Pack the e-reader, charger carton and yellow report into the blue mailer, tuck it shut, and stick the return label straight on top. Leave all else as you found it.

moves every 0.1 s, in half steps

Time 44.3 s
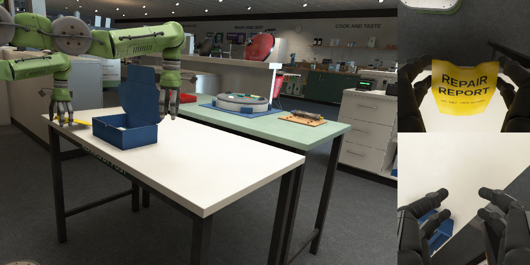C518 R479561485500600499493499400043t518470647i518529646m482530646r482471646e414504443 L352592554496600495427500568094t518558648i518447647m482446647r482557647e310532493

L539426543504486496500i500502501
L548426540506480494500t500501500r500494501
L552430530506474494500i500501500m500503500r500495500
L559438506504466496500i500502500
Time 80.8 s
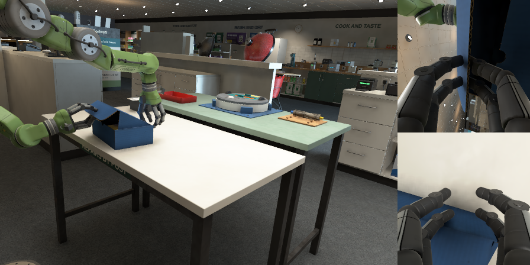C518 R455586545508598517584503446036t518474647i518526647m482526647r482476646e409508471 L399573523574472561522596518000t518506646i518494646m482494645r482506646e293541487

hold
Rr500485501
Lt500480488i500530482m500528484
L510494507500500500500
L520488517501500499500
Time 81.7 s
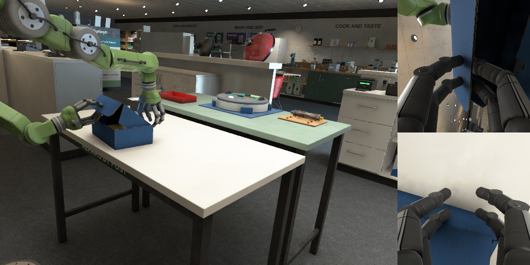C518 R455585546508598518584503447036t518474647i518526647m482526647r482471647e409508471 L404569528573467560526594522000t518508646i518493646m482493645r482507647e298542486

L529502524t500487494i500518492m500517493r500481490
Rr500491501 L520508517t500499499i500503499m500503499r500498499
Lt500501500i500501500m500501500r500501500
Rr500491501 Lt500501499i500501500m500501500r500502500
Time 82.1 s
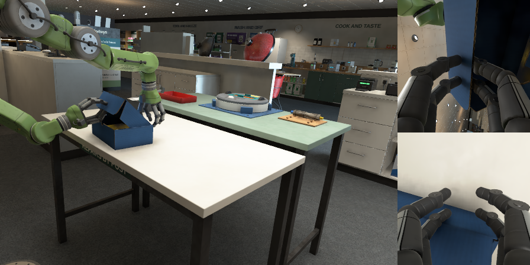C518 R455585546507598518584503446036t518474647i518526647m482526647r482471647e410508471 L407568530573466559526594522006t518511647i518489647m482489646r482509647e301542486

Rr500492500 Lt500500499i500502499m500501499r500502499
Rr500493500 Lt500500499i500502499r500502499
Rr500494500 Lt500501498i500501498m500501498r500503499
Rr500494500 Lt500501499
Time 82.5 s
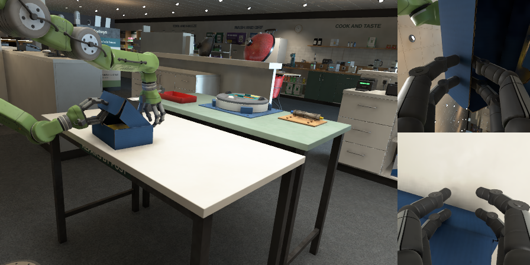C518 R455585546507598518584504447036t518474647i518526647m482526647r482471647e409508471 L408569531574468560524595520010t518513647i518486647m482487646r482511647e301542486

Rr500495501 Lt500501499
Li500503499m500503499
Rr500496501 L500504500497500503500t500501500i500501499m500501499r500503500
L499514499491500508500m500500501r500502500
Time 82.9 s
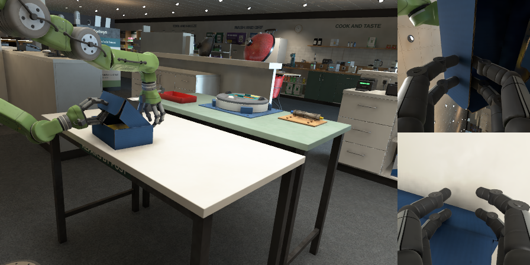C518 R454585546507598518585504447036t518474647i518526647m482526647r482472647e409508471 L408569531574470560523595519013t518514646i518485646m482485646r482512646e301542486

Rr500497500 L497520500486498517500t500504501i500498500m500496501r500505501
L497520500481498524500i500498500r500508501
Rr500497500 L500512503480500525500t500505501i500497500m500495500r500511501
Rr500498500 L500510503477500525500t500504500i500498499m500497499r500511500
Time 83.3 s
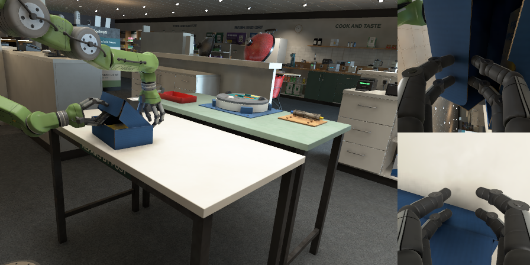C518 R454585546507598518584504447036t518474647i518526647m482526647r482472647e409508471 L408572530577489563508599507024t518519647i518478647m482478647r482515646e294540485

L500510503474500528500t500504500i500499499m500497499r500513500
Re496506499 L497508500474500531500r500514500e476470498
Rr500498501 L496506499473500532500t500503500i500500499m500498499r500516501
L494504497471500534500r500516502
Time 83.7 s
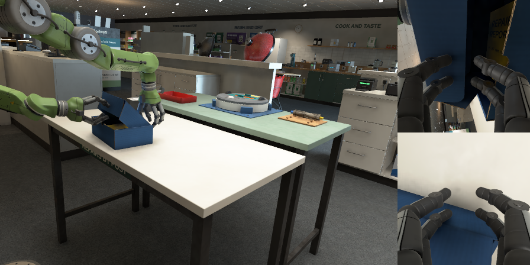C518 R454585546507598518584504447036t518474647i518526647m482526647r482473647e409508471 L407574531576517563486598489032t518522647i518475646m482475646r482520645e289535485

L496504496471500534500t500503500i500500499m500499500r500516501
Rr500499501 L496502496471500534500i500500501m500500501r500516502
L492498491476500527500i500500501r500514501
L480492480
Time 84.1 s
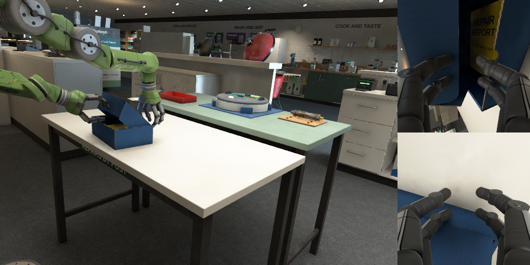C518 R454585546506598518585504447036t518474647i518526647m482526647r482473647e409508471 L405574529569543558467590473034t518525647i518475646m482475646r482533646e289527485

Rr500499500 L468490470496502504500r500505501
L464486466r500495501
L462486467r500490500
L462486467r500490499
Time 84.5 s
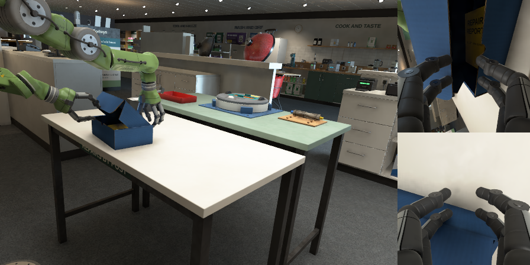C518 R454585546506598518585504447036t518474647i518526647m482526647r482473647e409508471 L398572523570544557466590473034t518525647i518475646m482474647r482530647e281524486

Rr500499500 L471488473m500501500r500493499e470498512
L486492486e486504508
Rr500499500 Le497504503
Rr500499500 L500498497
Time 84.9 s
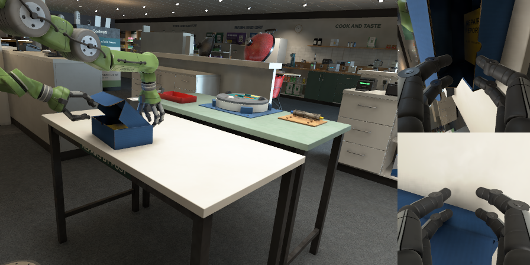C518 R454585546506598518585504447036t518474647i518526647m482526647r482474647e409509471 L395571520570544557466590472034t518525647i518475646m482475647r482525646e277524488

hold
Rr500500501
L494486494
Re497502500 L483458486499500501500e482498510
L482434484493498510500e482494507
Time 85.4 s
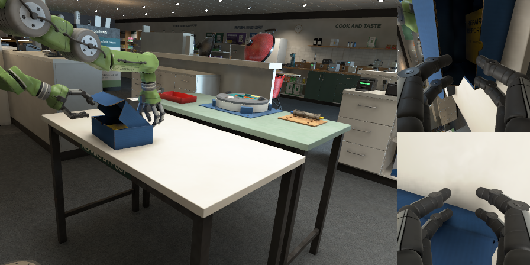C518 R454585546506598518585504447036t518474647i518526647m482526647r482474647e409509471 L393567519569544557466590472034t518525647i518475646m482475647r482525646e275524489

L492426494483498522500e506494492
L504424501473498532500e537498478
Rr500500499 L511426503470498535500e570508477
L521436510473500532500e594512484
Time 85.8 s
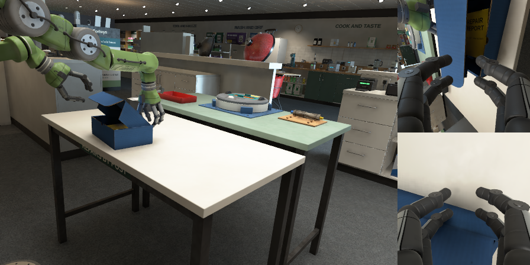C518 R454585546506598518585504447036t518474647i518526647m482526647r482474647e409509471 L393553519558566549450576458034t518525647i518475646m482475647r482525646e280523486

L539456526480502525500
L553472540486502517500
L559482549490500513500
Rr500500501 L553494546490500513500
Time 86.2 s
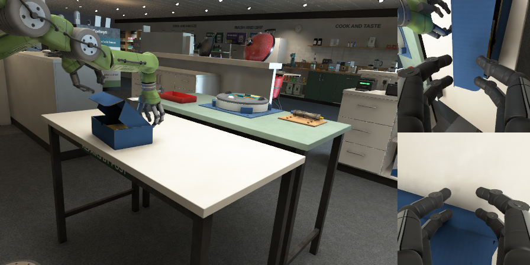C518 R454585546506598518585504447036t518474647i518526647m482526647r482474646e409509471 L402547526548578540440562450034t518525647i518475646m482475647r482525646e302524486

L538510533490500513500
L521524519493500510500
L507534504497500503500
L499538499500500497500
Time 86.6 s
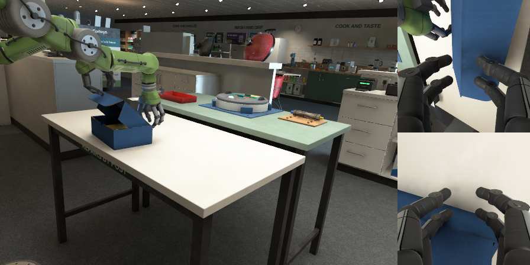C518 R454586545506598517585504447036t518474647i518526647m482526647r482474647e409509470 L408551531542584535435555447034t518525647i518475646m482475647r482525646e311523488

L499536499504500496500
L501530501504500496500
Rr500499500 L507528504504500496500
L510528507t500501500
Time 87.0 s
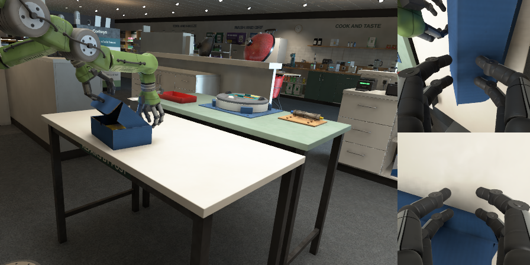C518 R454586545507598517585503447036t518474647i518526647m482526647r482475647e409509470 L409558531545582537437558448033t518525647i518475646m482475647r482525646e309526488

Rr500498500 L511526509504500496500
L511518509
L506508506r500500501
Rr500498500 L501502501500500497500
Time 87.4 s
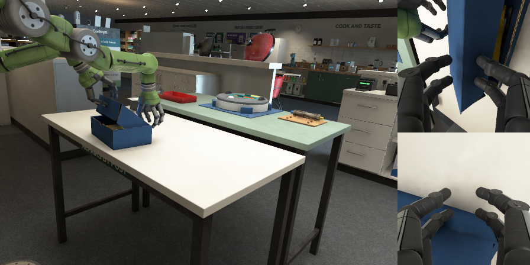C518 R454586545507598517585503447036t518474647i518526647m482526647r482475647e409509470 L411562533546580538438560449034t518526647i518475646m482475647r482526646e310527488

Rr500497500 Lt500499500
hold
L499504499503500497500
L496512496506502494500r500499500
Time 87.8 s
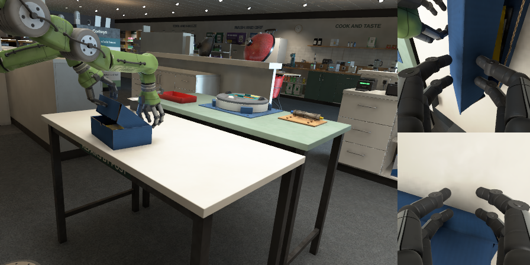C518 R454586545507598517585503447036t518474647i518526647m482526647r482475646e409509470 L411562533547580539439560449034t518525646i518475646m482475647r482526647e309527488

L492520491509502489500r500498500
L487524490513502485500
L487526490514500483500
Rr500497501 L487528490513500482500
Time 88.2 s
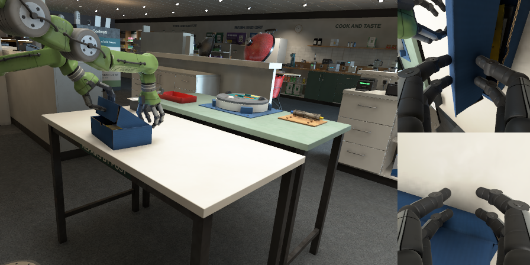C518 R454586545507598517585503447036t518474647i518526647m482526647r482474646e409509470 L409567531554572544444569455034t518525646i518475646m482475647r482526647e301529485

L487528490514500480500
L489530491516500482500
L492526491513500485500
L492522491509502489500r500498500
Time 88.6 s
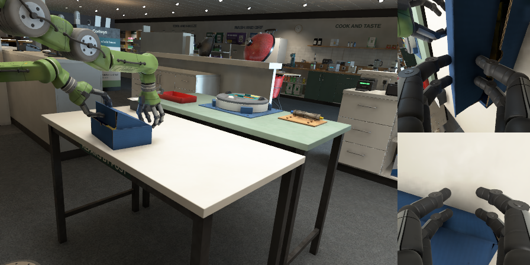C518 R454586545507598517585503447036t518474647i518526647m482526647r482474647e409509470 L407572530562561550453580462034t518525646i518475646m482475647r482525647e293532484

L493518493503502497500t500501500i500499500m500499499r500499500
L492512494493500510500t500502501
L492508494483498520500t500504501i500498500m500498499r500501500
L493506493476500529500m500499500r500501500
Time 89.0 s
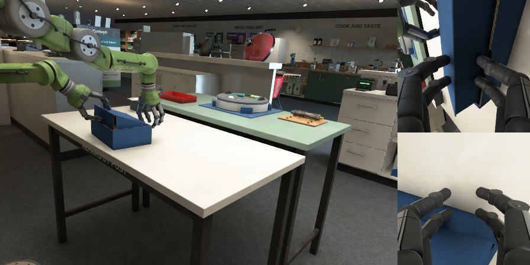C518 R454586545507598517585503447036t518474647i518526647m482526647r482474647e409509470 L405575529558566548449575458038t518527647i518472647m482472646r482526647e293531484

Rr500498500 L492508491473500532500t500504500i500498500m500498500r500503500
L489512491473500535500t500502499
L489516491476500532500i500499500m500499500r500503500
L492520491477500528500
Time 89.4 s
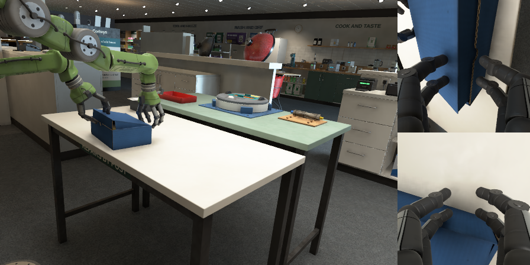C518 R454586545507598517585504447036t518474647i518526647m482526647r482474647e409509470 L403578527541585533434552446045t518530647i518468647m482469646r482529647e303529486

L493522493481500521500
L494518494487500515500m500502500
L494518497491500511500i500503499
L496516499m500503500
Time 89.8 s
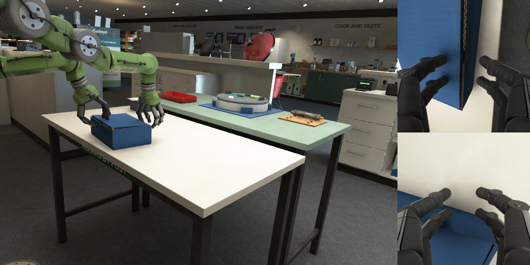C518 R454586545507598517585503447036t518474647i518526647m482526647r482473647e409509470 L402583526530592524428538442046t518530646i518468647m482468647r482530647e309528488

L497516497
Rr500499499 Li500503500m500503500
Li500503500m500504500
hold
Rr500499500
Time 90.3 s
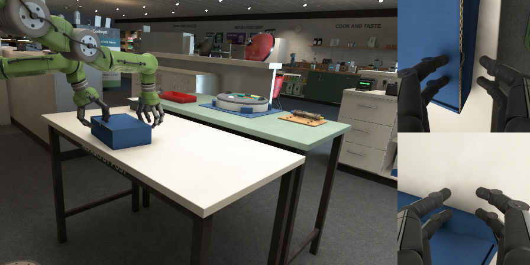C518 R454586545507598517585503447036t518474647i518526647m482526647r482474646e409509470 L402584526529593524428538442044t518530646i518470646m482469647r482530647e310528488

R500482500t500505500i500495500m500495500r500503501 L496486499t500496500i500505500m500506499r500494499
R504448501 L490450496
R504424496499502501500t500506500i500495500m500495500r500504501 L486430508504500496500t500496500i500505500m500505500
R502426482494508503500i500496500m500496500r500505500 L481444538510498490500t500496500i500504500m500504500r500495500
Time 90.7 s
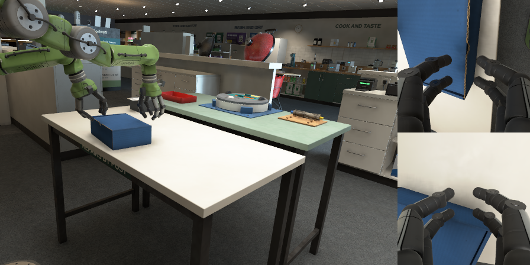C518 R455576545506598517584504446025t518480647i518521647m482521647r482477647e409508470 L400575527531592525429540442035t518526646i518475646m482475646r482524646e308526487

R496440465489512506500t500503499i500496499m500497499r500504499 L479468570514496483500t500496500i500504500m500504500
R493452448483518508500t500501500i500498500m500498500r500503500 L479486596519496479500t500500501i500501500m500501500r500500501
R492460438480522511500 L478498606521496479500t500493498i500510497m500510497r500491497
R491464433479522513500t500499500 L479502610523496478500t500499500i500501500m500501500r500499500
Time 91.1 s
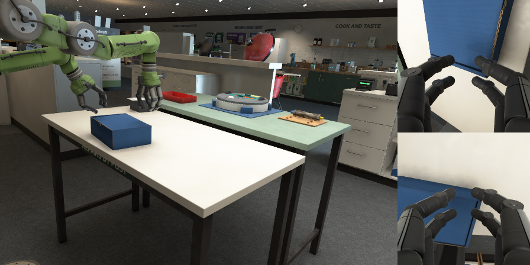C518 R453566534502600505576502435021t518482647i518519647m482519646r482480647e409505467 L396573548542583537437556446024t518521646i518481645m482481645r482519645e303528486

R491470445482518510500 L479500610523496475500t500494498i500507498m500507498r500492497
R493484470 L476500610523494475500t500488496i500516495m500516495r500483494
L476500610523494478500t500501501i500498501m500498501r500503501
R499498499499502501500 L479502610523496478500
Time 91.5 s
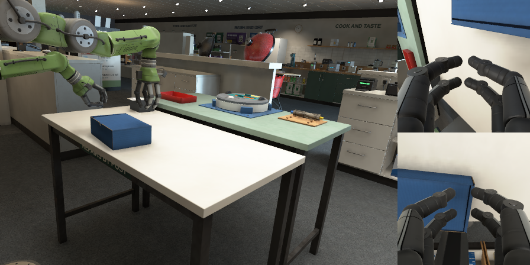C518 R452563528499600499572500431022t518481646i518519647m482519646r482481647e409503465 L392573571554568550450573454012t518516645i518487644m482487644r482512644e303531485

L480502612524496476500
L479502613523494475500
L479502610521494476500
L478500609523494478500
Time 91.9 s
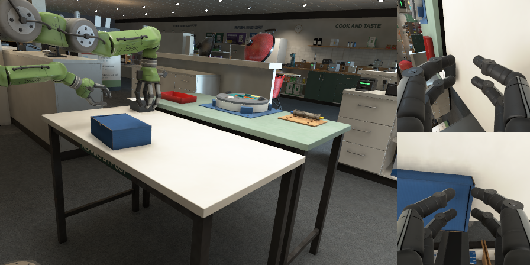C518 R452563528498600499571500430022t518481646i518519647m482519646r482481647e409503466 L388573595562549561465587465025t518521647i518480646m482479646r482521646e307535491

L479500590520494480500
L487500549
hold
L500496497
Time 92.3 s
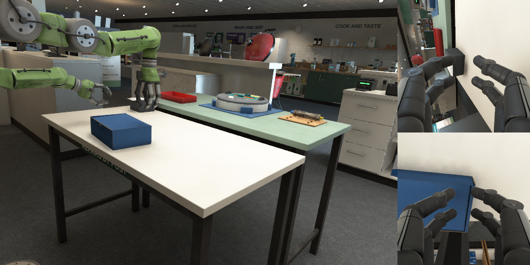C518 R452563529498600498571500430022t518481646i518519647m482519646r482481647e409503466 L386573605564541565471591471025t518521647i518480646m482479646r482521646e310536496

hold
hold
R500500497
R500500497 L501498499
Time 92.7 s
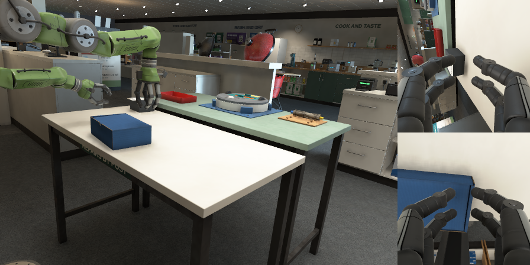C518 R452563528498600498571500430022t518481646i518519647m482519646r482481647e409503466 L386573605564541565471591471025t518521647i518480646m482479646r482521646e310536496

L501498499
R500498497
hold
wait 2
B504505499
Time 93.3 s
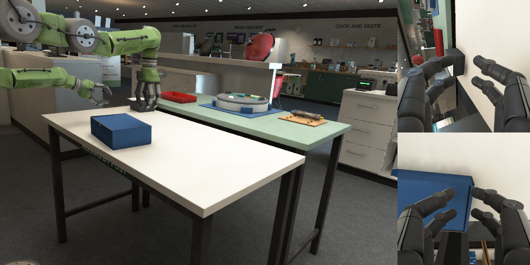C518 R452563528498600498571500430022t518481646i518519647m482519646r482481647e409503466 L386573605564541565471591471025t518521647i518480646m482479646r482521646e310536496

B511514497
R499500501 B520525494
B527534492
B533542490
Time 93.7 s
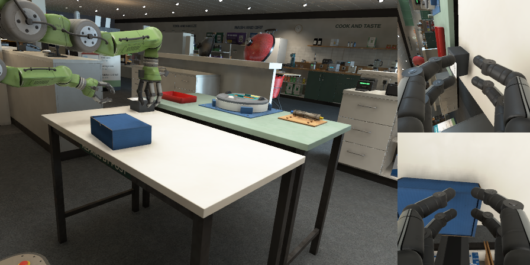C518 R453563539498600499570500429022t518481646i518519647m482519646r482481647e408503476 L388572617565541564471591472025t518521647i518480646m482479646r482521646e310536509

B538547489
B540550488
B540550488
B538547488
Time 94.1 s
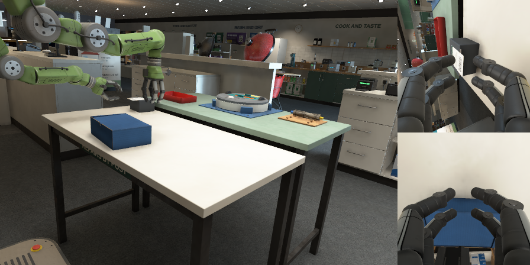C518 R453563563498600498567500426022t518481646i518519647m482519646r482481647e406503500 L391573643567541561470591472025t518521647i518480646m482479646r482521646e309536535

B534542489
B528536491
B522527494
B514517496
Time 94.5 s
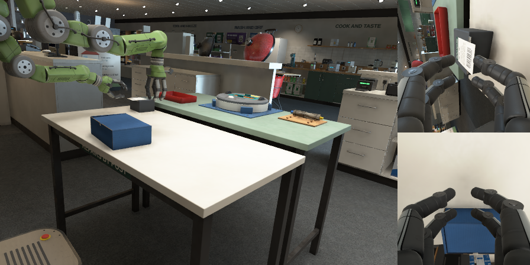C518 R453563578498600498566500425022t518481646i518519647m482519646r482481647e405503517 L393573660569541560469591473025t518521647i518480646m482479646r482521646e309536555

hold
hold
L499492492
hold
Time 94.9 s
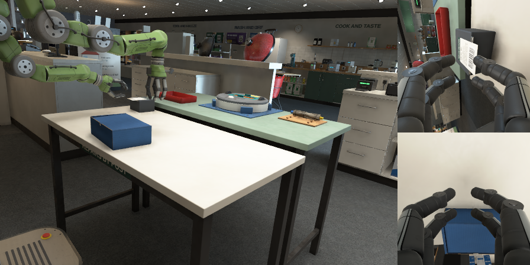C518 R454563577498600499566500424022t518481646i518519647m482519646r482481647e405503518 L394572658569541560469591473025t518521647i518480646m482479646r482521646e309536557

hold
hold
hold
hold
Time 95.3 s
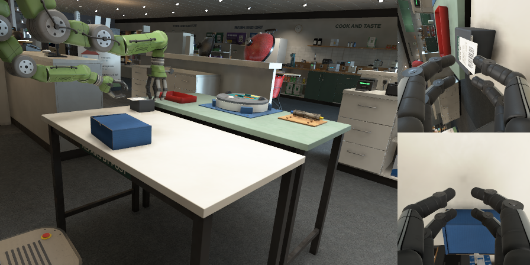C518 R454563578498600498566500425022t518481646i518519647m482519646r482481647e406503519 L394573660569541560469591473025t518521647i518480646m482479646r482521646e309536558

hold
hold
L501502498
L509530514
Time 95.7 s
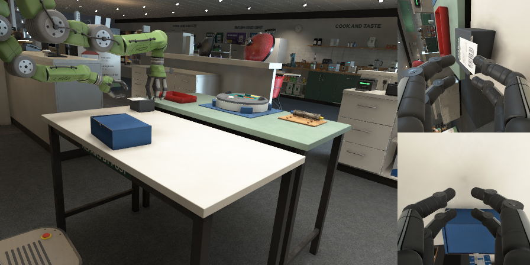C518 R454563578498600499566500425022t518481646i518519647m482519646r482481647e405503519 L394573660569541560469591473025t518521647i518480646m482479646r482521646e309536558

L517556526
L523554531
L528538532
L530518529
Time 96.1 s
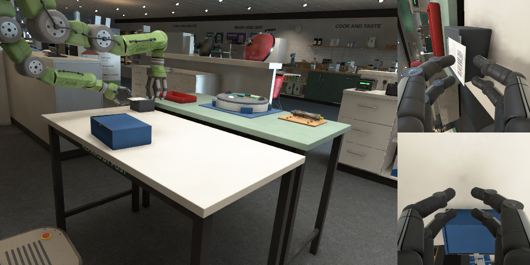C518 R454563578498600498566500425022t518481646i518519647m482519646r482481647e405503519 L400584667569541560469591473025t518521647i518480646m482479646r482521646e315537566

L529506525
L518500513
hold
L500500497
Lt500497500i500502500m500502500r500498500
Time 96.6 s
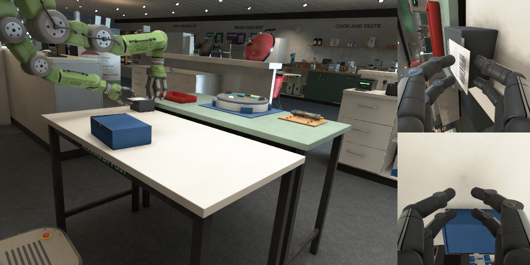C518 R454563578498600499566500425022t518481646i518519647m482519646r482481647e405503519 L403585670569541560469591473025t518521647i518480646m482479646r482521646e319535571

Lt500495500i500504500m500504500r500496500
Lt500495500
Lt500495500i500504500m500504500r500496500
Lt500495500i500504500m500504500r500496500
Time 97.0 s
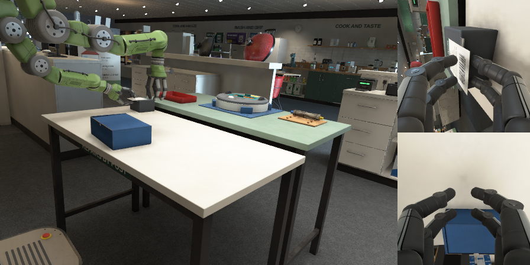C518 R454563578498600499566500425022t518481646i518519647m482519646r482481647e405503519 L403585670569541560469591473016t518515647i518483646m482483646r482517646e319535571

Lt500495500i500504500m500504500r500496500
Lt500495500i500504500m500504500r500496500
Lt500495500i500504500m500504500r500496500
Lt500495500i500504500m500504500r500496500
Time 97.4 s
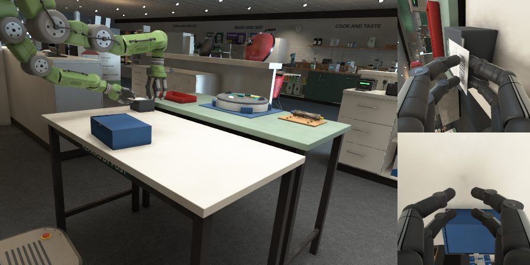C518 R454563578498600499566500425022t518481646i518519647m482519646r482481647e405503519 L403585670569541560469591473005t518509647i518488646m482488646r482513646e319535571

Lt500495500i500504500m500504500r500496500
Li500504500m500504500r500496500
Li500504500m500504500r500496500
Li500499500m500500501r500495500
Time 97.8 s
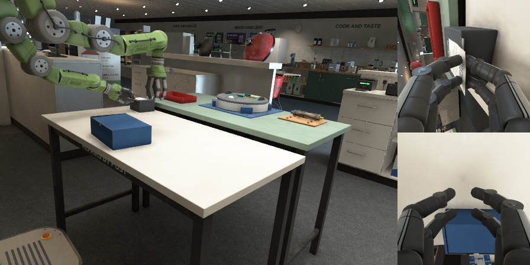C518 R454563578498600499566500425022t518481646i518519647m482519646r482481647e405503519 L403585670569541560469591473000t518506647i518491647m482491647r482508646e319535571

Lt500497498i500502499m500502499r500499499
Lt500493497i500507497m500507497r500495497
Lt500491496i500513494m500512494r500491495
Lt500490496i500515494m500513494r500489495
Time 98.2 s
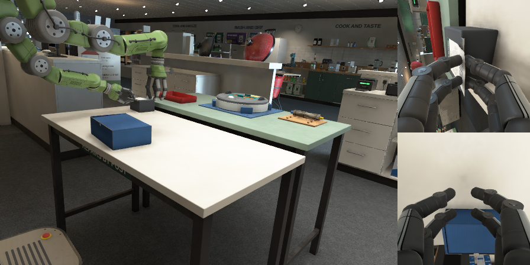C518 R454563578498600499566500425022t518481646i518519647m482519646r482481647e405503519 L403584670569541560469591473000t518505647i518491646m482492646r482506646e319535571

Li500514494
Lm500513494
hold
hold
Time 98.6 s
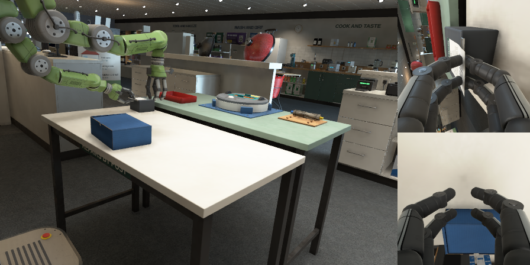C518 R454563578498600499566500425022t518481646i518519647m482519646r482481647e405503519 L403584670569541560469591473000t518504647i518492646m482492646r482505645e319535571

L494480495r500491496
L491458492
L488438489
L494426489
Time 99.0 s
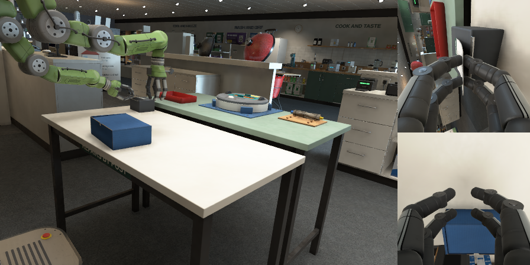C518 R454563578498600498566500425022t518481646i518519647m482519646r482481647e405503519 L402577669569541560469591473000t518503647i518492646m482493646r482505645e317535568

L500426482
L506434468
L518454439
L529478409
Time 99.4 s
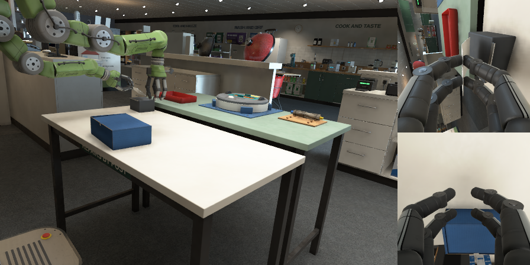C518 R454563578498600498566500425022t518481646i518519647m482519646r482481647e405503519 L403564662569541560469591473000t518503647i518492646m482493646r482505645e314533562

L535492390
L536496383501500498500
L537500381
L539502382
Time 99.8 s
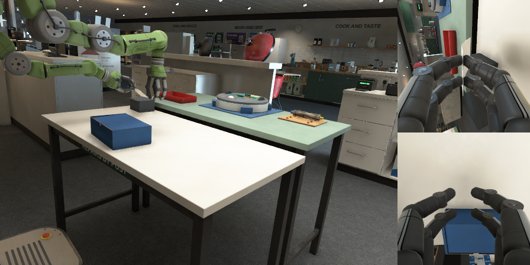C518 R454563578498600499566500425022t518481646i518519647m482519646r482481647e405503519 L411564638568541560469591473000t518503647i518492646m482493646r482505645e308533552

L539500382
L539500382
L539502382
L537502381
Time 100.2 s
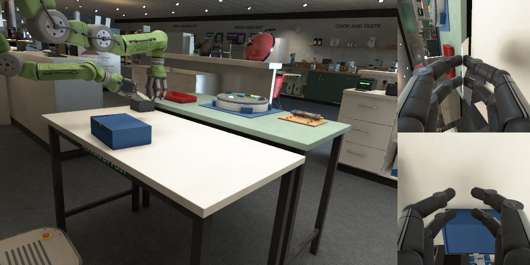C518 R454563578498600498566500425022t518481646i518519647m482519646r482481647e405503519 L419564613568541560469591473000t518503647i518492646m482493646r482505645e304534548

L536500383
L537498384
L537502384
L539500382
